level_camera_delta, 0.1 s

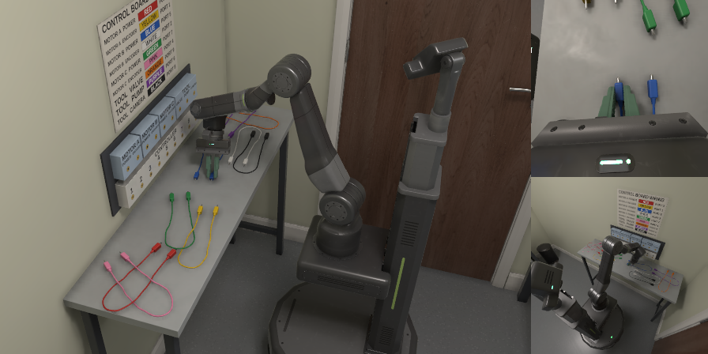R -166 1159 1546, -4 90 -44, -99 1 11, 13. Base. Camera 1177, 1 60 80, 100 -1 0

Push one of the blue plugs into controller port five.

R501458514500505500487 B500500500
